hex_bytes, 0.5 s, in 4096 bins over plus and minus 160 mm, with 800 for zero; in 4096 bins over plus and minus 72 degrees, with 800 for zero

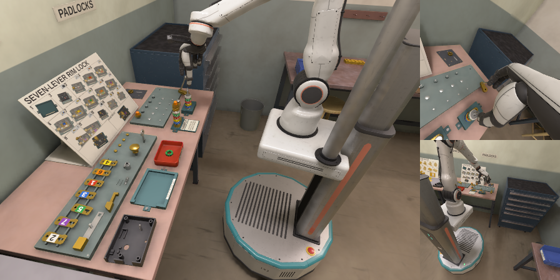R -95 457 989, -6 100 -1, -27 -1 96, 90, tips 21 13 176, 34 123 178, 9 125 178, -14 57 94, -31 55 85. Base. Camera 1443, 2 65 76, 100 -3 0

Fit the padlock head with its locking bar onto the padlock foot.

7CAAD881F7C588D942A237FE8AB8008007028027FF6F9801800800800800800800800800800
